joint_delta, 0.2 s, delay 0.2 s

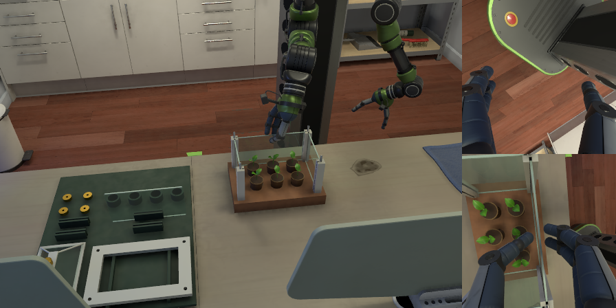R joints 41 -13 120 -8 -70 158, 305 -500 898, -26 -26 -93, -88 45 12, 15, tips 0 -17 145, 12 16 147, -12 16 147. L joints 34 -10 45 0 -95 0, 78 217 561, -28 -20 -94, -77 -53 34, 126, tips 0 75 145, 12 -74 147, -12 -74 147. Torso joints 682. Base. Camera 1104 -1114 1640, -67 39 -63, 53 85 -3

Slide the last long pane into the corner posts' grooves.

R501514549503438490501t500500500i500500500m500500500 B500500500
